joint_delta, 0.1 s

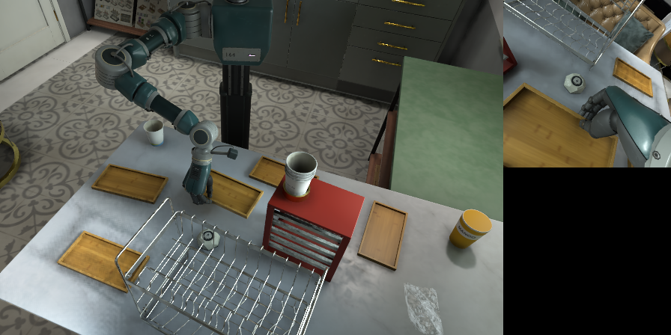R joints 88 36 -112 101 -124 66 -72, 553 -82 75, -14 20 -97, 86 -45 -22, 1, tips 15 37 125, 25 53 125, 4 54 125, -10 40 59, -21 38 54. Torso joints 787. Base. Camera 1241 6 947, -69 5 -73, 2 100 5

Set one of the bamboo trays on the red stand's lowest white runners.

R488444514392528474447499t505536481i495484492m501484491r500500500l501500500 B500500500
